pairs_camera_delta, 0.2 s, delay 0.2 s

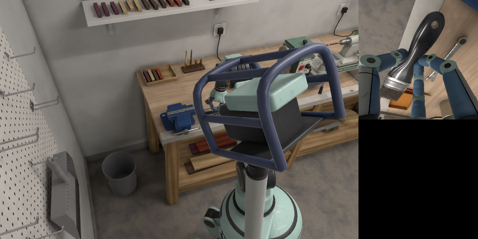R 200 -50 1485, -2 69 72, -24 -71 67, 12, tips 0 -28 146, 5 5 146, -5 4 146. Camera 1935, 1 -69 -72

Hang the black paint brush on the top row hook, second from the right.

position x=-1 y=-28 z=-29 rotation rx=+0.0 ry=+0.1 rz=-0.1 grip=+10 thumb thumb_x=+0 thumb_y=+29 thumb_z=-15 index index_x=-29 index_y=-19 index_z=-28 middle middle_x=+30 middle_y=-18 middle_z=-28
